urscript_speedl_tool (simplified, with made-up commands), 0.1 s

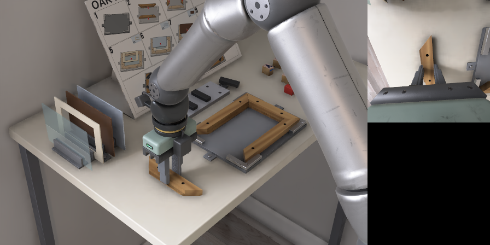R -25 794 887, 0 100 0, 69 0 73, 25. Camera 1665, 0 60 80, 100 0 0

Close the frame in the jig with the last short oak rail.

speedl(in_tool([0.000, 0.000, -0.010, 0.00, 0.00, 0.00]), a=5)
rq_move(255)
